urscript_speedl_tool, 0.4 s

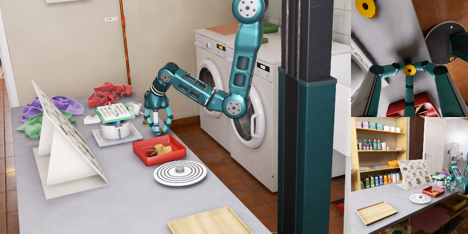R -111 674 1694, 0 100 0, 82 0 -57, 24, tips 0 -21 152, 18 10 152, -17 10 152. Base. Camera 1514, -2 35 94, 100 7 0

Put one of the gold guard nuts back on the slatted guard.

speedl(in_tool([-0.023, -0.086, -0.151, 0.01, 0.00, 0.08]), a=5)
rq_move(239)
set_thumb([0.000, 0.005, -0.002])
set_index([-0.003, -0.003, 0.000])
set_middle([0.006, -0.002, -0.003])
set_base([0.000, 0.000, 0.000])
